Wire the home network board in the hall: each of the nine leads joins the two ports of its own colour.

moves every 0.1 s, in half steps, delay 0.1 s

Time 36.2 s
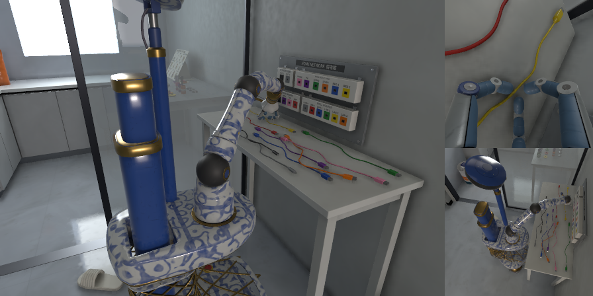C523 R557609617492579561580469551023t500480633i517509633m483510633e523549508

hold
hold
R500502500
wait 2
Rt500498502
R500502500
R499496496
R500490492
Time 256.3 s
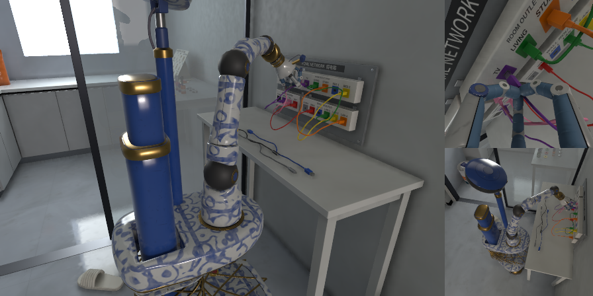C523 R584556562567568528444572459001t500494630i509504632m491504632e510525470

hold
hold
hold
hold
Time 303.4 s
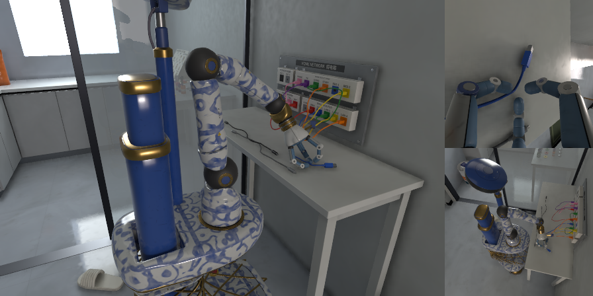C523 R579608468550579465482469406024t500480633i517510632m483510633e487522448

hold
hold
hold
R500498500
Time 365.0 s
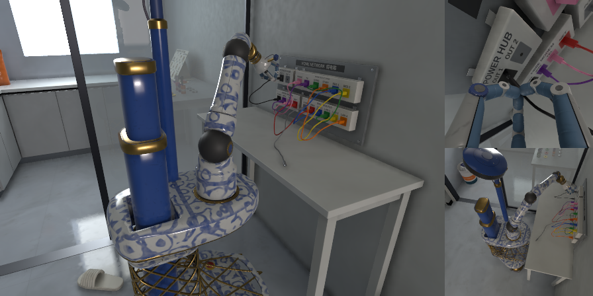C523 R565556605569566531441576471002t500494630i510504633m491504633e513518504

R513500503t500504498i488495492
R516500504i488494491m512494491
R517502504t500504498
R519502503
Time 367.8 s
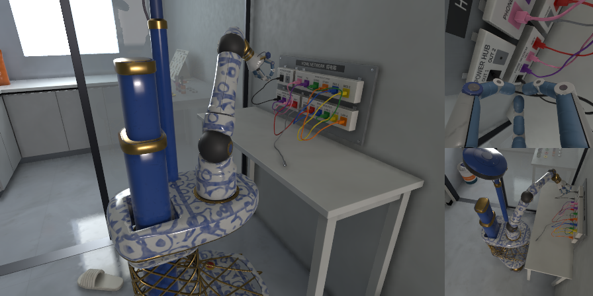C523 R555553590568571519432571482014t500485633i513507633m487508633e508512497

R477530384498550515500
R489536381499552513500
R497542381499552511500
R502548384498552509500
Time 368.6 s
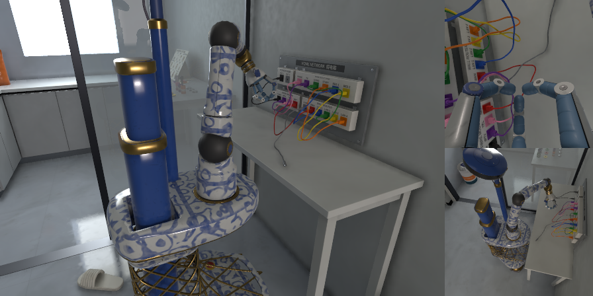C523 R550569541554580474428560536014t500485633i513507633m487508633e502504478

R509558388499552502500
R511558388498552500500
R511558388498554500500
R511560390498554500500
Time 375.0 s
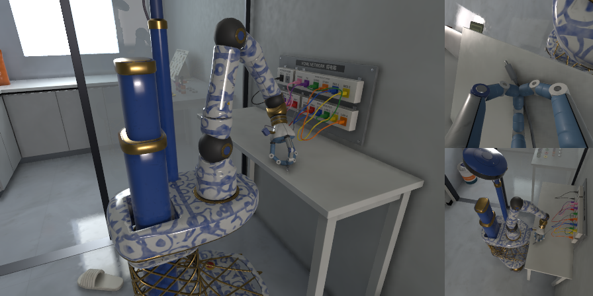C523 R558609471514579440482561577000t500494634i507504634m492504634e506503468

R500474500t500506498i493496498
R500474500m507496498
R500480500t500505496i495496495m505497496
Rt500509494i491494492m508495493
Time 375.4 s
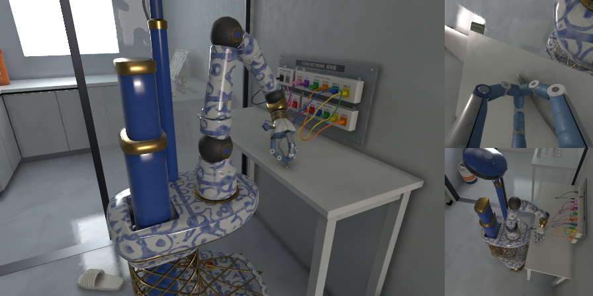C523 R558604471514579440482561577000t500495636i507504637m493504636e504502465

Rt500502496i497498496m503498497
hold
R500498500t500501497
Rt500502497i496498497m504498497
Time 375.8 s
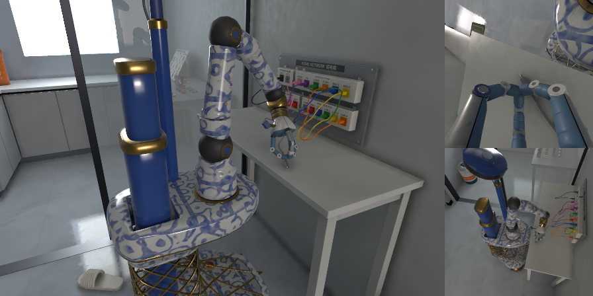C523 R558603471514579440482561577000t500494635i507504635m493504635e503502465

Rt500503496i495497496m505498496
hold
Rt500504497i494497496
Rm505498497
R501496506t500503497i495498496m504499497
R500490516t500498498i500500497m500501498
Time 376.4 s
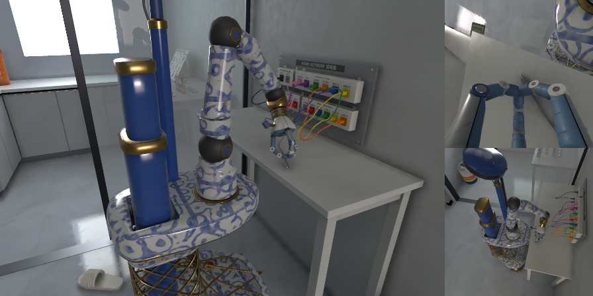C523 R558603471514579440482561577000t500493634i507504634m494503634e503502465

R497484530500502500500t500493499i505503498m495504499
R494480543500504500500t500492499i506504499m493505499
R494482543500504500500m494504500
R494488534500504500500
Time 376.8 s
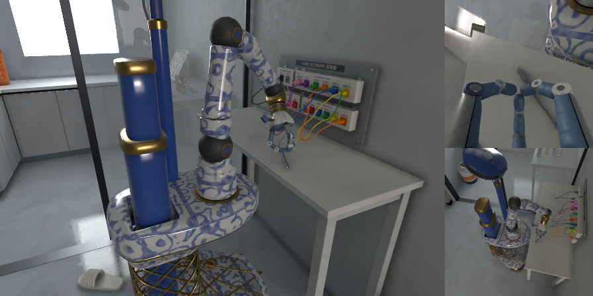C523 R557599478513579440483561577011t500486633i511506632m489507632e504502466

R497494519
R499498511
Rt500501500m501499500
hold
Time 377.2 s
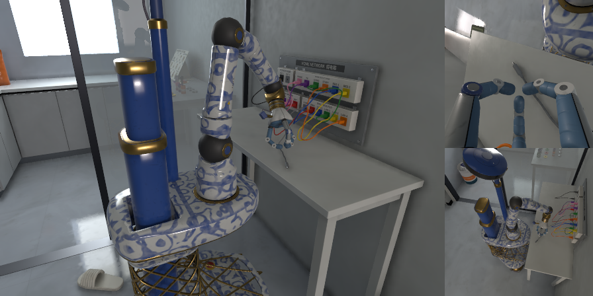C523 R557598482512579440484561577015t500484632i513508633m487508633e505503468

hold
R502508491t500497500i502501500m498501500
R501516481m497501500
R503526472
R504530468
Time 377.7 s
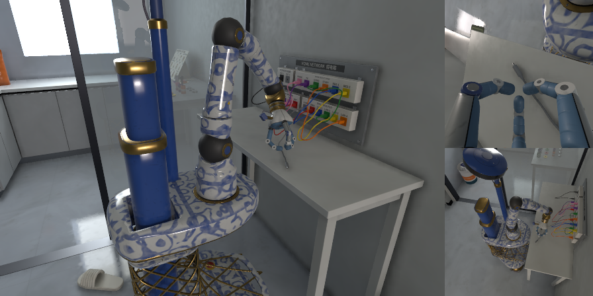C523 R557600480512579440484561577017t500483633i514508633m486508632e505503468

R505528472
R503524481
R501522487
R502522491
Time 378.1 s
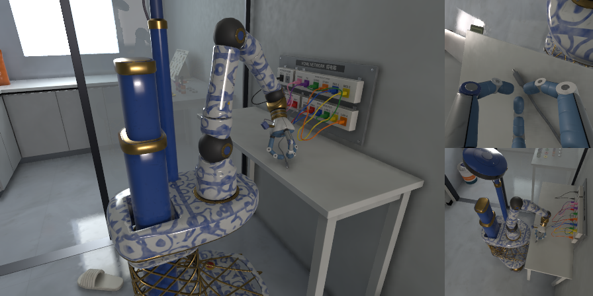C523 R558606475512579440484561577019t500482633i515509633m485509633e506503469

R500518492
R498512492
R499506494
hold
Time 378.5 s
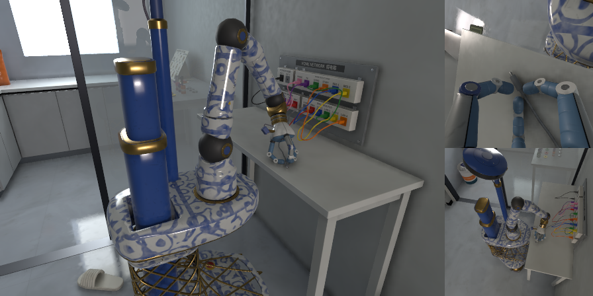C523 R558609473512579440484561577018t500482633i514508632m484508632e508503470

R501506496i502502501m500502501
hold
Ri502503501
Rm500503501
Rt500503500i499501501m502501501
R499508496t500505500i497499501m504499501
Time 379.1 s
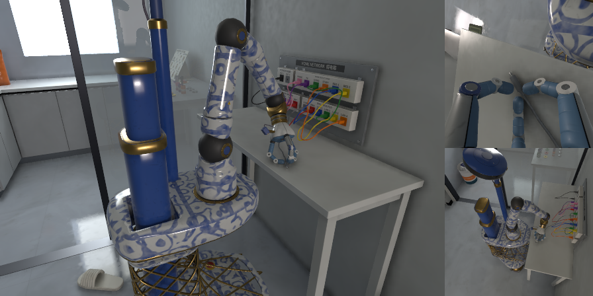C523 R558609473512579440484561578018t500482632i514507631m485508632e507503469

R499510494t500505500
Rt500505500i496499501m505499500
R500510494t500504500i496500501m505500500
Rt500499500i500502501m505500500
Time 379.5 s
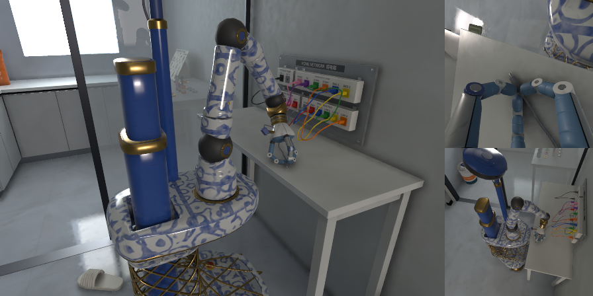C523 R558610473512579440484561578010t500487632i512505632m488504632e508503469

Rm505499500
R501506496t500502499i496500498m504500498
R501502496t500504498i495500498m505500497
R501494496
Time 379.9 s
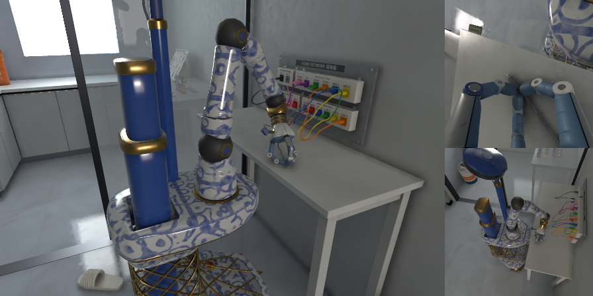C523 R558610472512579440484561578007t500487632i511504631m491503632e508503469

R501488498t500503499i495499498
R500478500t500502499i494498497m505498496
R500472500t500502499i494497496
R500476500t500503499i492497496m507497495
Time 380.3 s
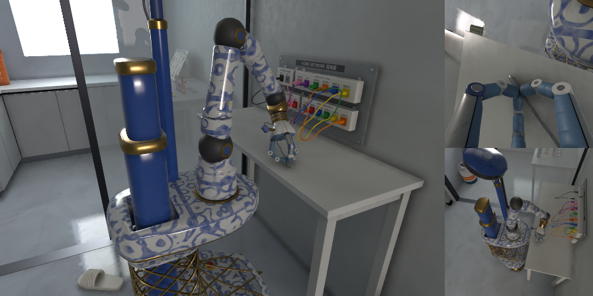C523 R558607472512579440484561577005t500490630i510505632m491504632e506503468

R500482500i492497495
hold
Rt500502499i492497495m508498495
R500500500
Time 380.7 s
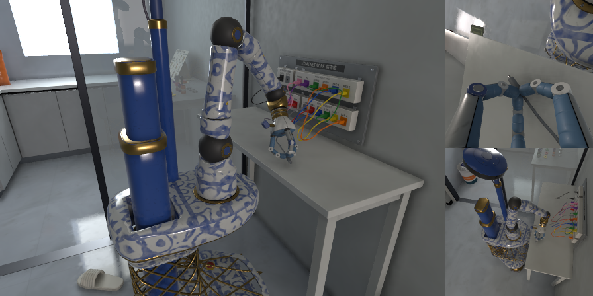C523 R558603472512579440484561577003t500492630i510504632m491503632e504502466

hold
R499498502500498500500t500502500m508497495
R497490513500492500500
R495476530502484501500
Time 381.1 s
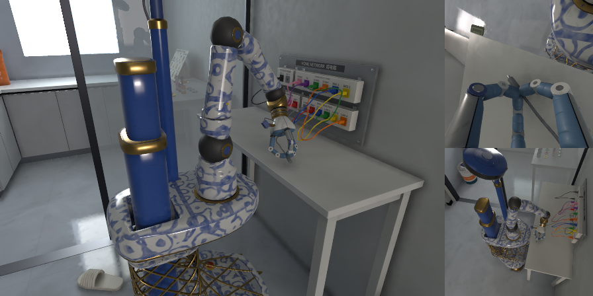C523 R558603473513579440483561577003t500492630i509504632m491503632e504502466

R491456556507470502500t500502499m509497494
R489440579509456504500
R484430593507448504500t500503499i491496494
R485426597507446504500m510496493
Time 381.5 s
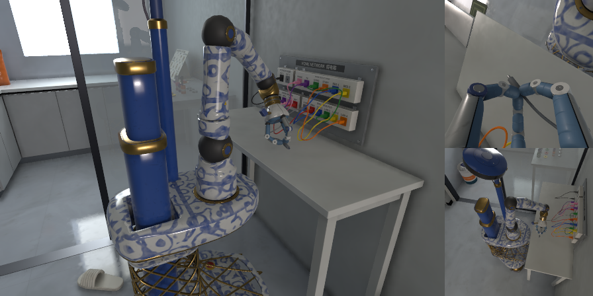C523 R556593486526582449463557573002t500493630i509504632m491503633e498502462

R486426600507444504500t500504498i489495492m511495492
R486428600505442503500t500505497m512495491
R487432602500442502500
R489434602500442500500t500505498
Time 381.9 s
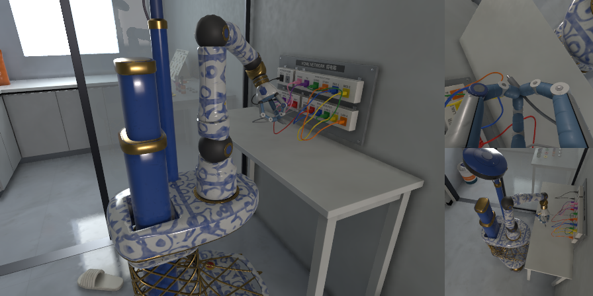C523 R553577508541585466434553553002t500493630i509504633m491503633e494501458

R493436605500442498500
R496436606499444496500
R499440610499446494500
R499444610500448492500
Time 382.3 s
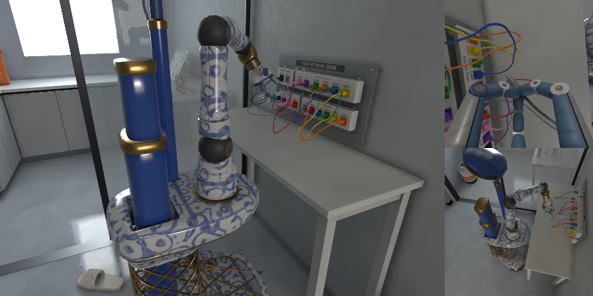C523 R552563531553584485419555521002t500494630i509504633m491504633e495502462

R501450611500448492500
R506456616501448489500
R515470618503450487500
R520484619504452484500
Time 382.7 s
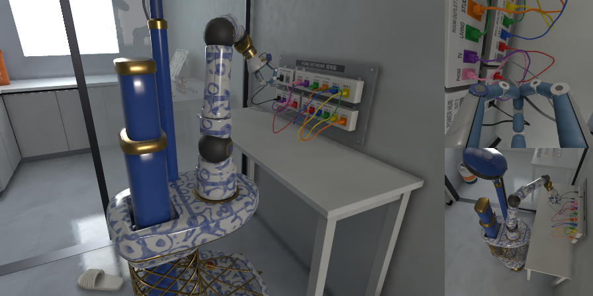C523 R552553556560580506421560490002t500494630i509504633m491504633e499503471

R528502619506456482500
R537516614508460482500
R543520598509468485500e520518548
R547516579508478490500e519518543
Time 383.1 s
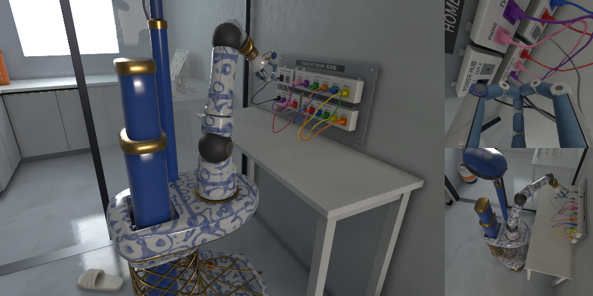C523 R558554581563573527434569469002t500494630i509504633m491504633e504506482

R542510551504486493500
R534506529
R521502511503498497500
R511502503t500502499i491496494m509496494
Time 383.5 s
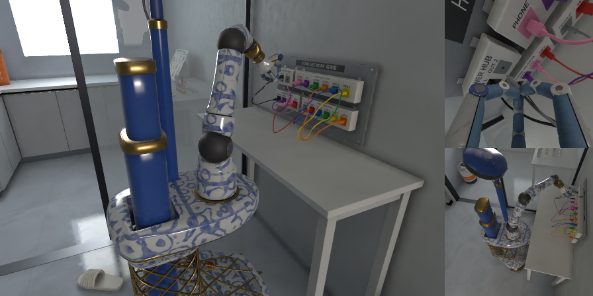C523 R566555591564569534440572465002t500494630i509504633m491504633e508509490

R504502499
R502500500
hold
hold
R505502505499504502500
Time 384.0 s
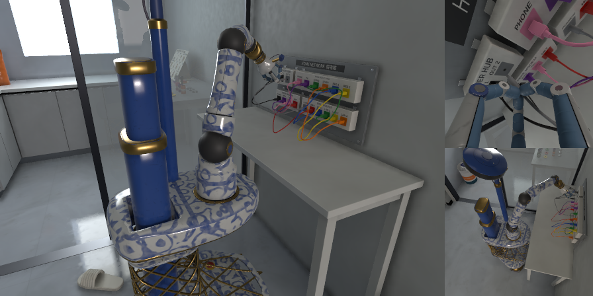C523 R567555592564568535440573466002t500494630i509504633m491504633e509509490

R512504507499508504500
R517506508499508502500
R516502506498506500500
R514500507
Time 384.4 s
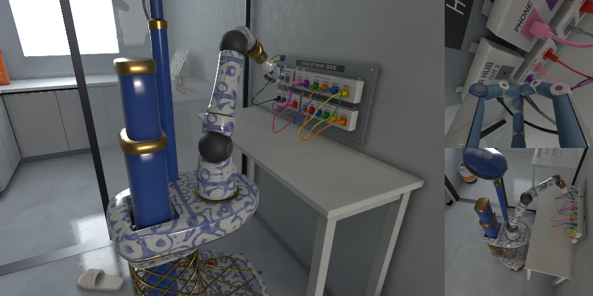C523 R569556593564570531438571468002t500494630i509504633m491504633e510511493

R512500505
R511500503
R514502505502500500500t500503499i490495493m510495493
R516502504i489494492m511494492
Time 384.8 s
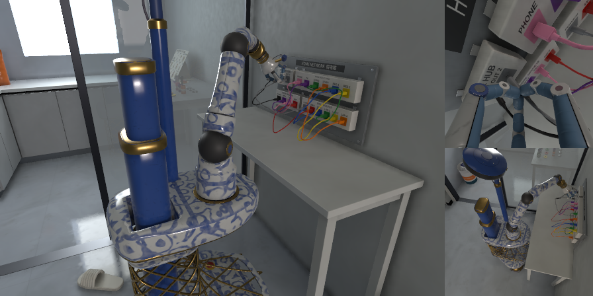C523 R571556594564570530437571468002t500494630i509505633m491504633e511512495

R517500504t500504498i488493491m512493491
R520500505m513493490
R522502505500500500500
R526504506
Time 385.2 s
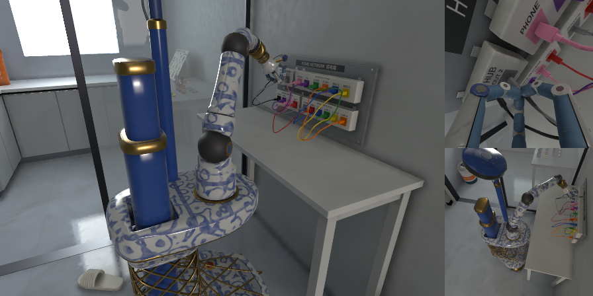C523 R572556594564570531437571469002t500496629i509507633m491506633e512513496

R528504505
R531506507
R533506506
hold
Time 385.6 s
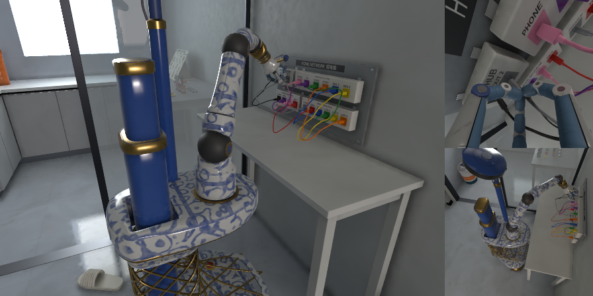C523 R573557595564571531437571468003t500498628i510508633m490508634e513513496

hold
R515502502
R506500500t500499502
R506500499
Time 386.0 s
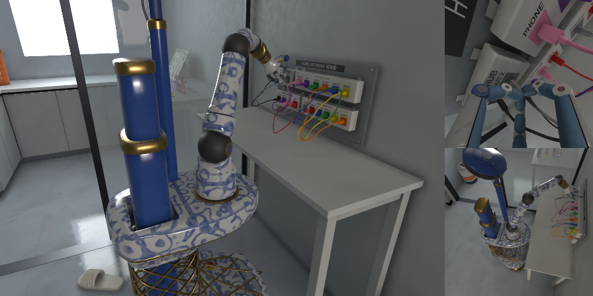C523 R573557595564570531437571468003t500498626i510508633m490508634e513513497

hold
hold
R509500504499508502500t500502500i485490488m516489487
R510500506499516502500t500506497i480487482m521486481
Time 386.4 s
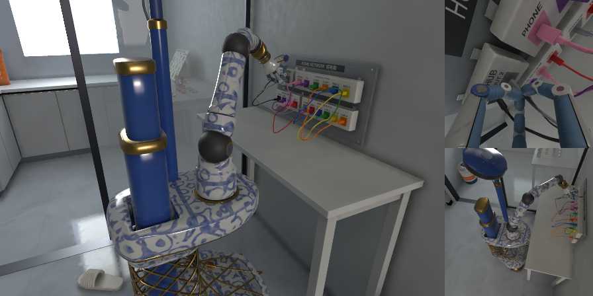C523 R573556595564571530437571469002t500497627i510507634m490507634e513513496

R514500507499512502500i480487481m522486480
R520502505t500506497i479487481
R526502506
R528504505
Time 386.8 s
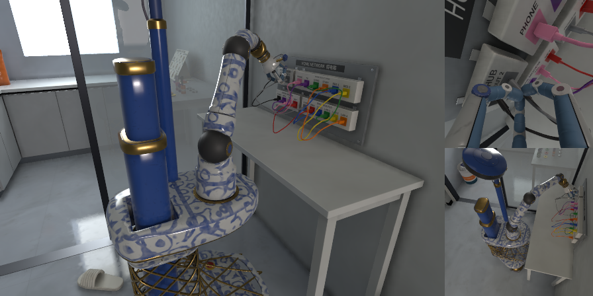C523 R573556595564572526433569472002t500499626i510508634m490508634e513515500

R528504505
R526504504
R517502502
R508500500
